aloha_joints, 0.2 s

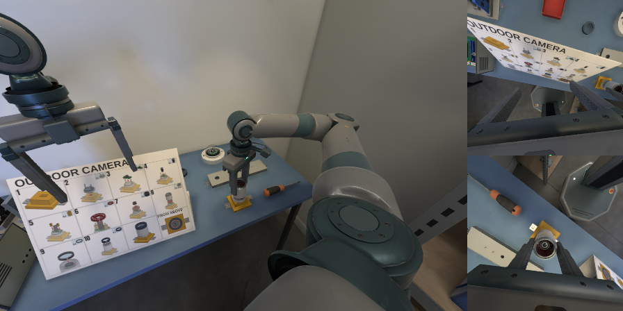R joints 76 75 -68 138 93 -98 -125, 396 -365 95, 0 0 -100, -13 99 0, 57. L joints 113 14 -86 97 -67 97 -95, 522 -20 289, 0 0 -100, 0 -100 0, 128. Torso joints 675. Base. Camera 118 -63 554, 57 -56 -60, -70 -72 0
[1.971, 0.244, -1.494, 1.690, -1.164, 1.689, -1.656, 1.00, 1.318, 1.303, -1.187, 2.408, 1.628, -1.714, -2.176, 0.44, 0.675, 0.000, 0.000, 0.000]

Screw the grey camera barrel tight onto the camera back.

[1.971, 0.244, -1.494, 1.690, -1.164, 1.689, -1.656, 1.00, 1.302, 1.304, -1.194, 2.411, 1.608, -1.701, -2.176, 0.40, 0.675, 0.000, 0.000, 0.000]
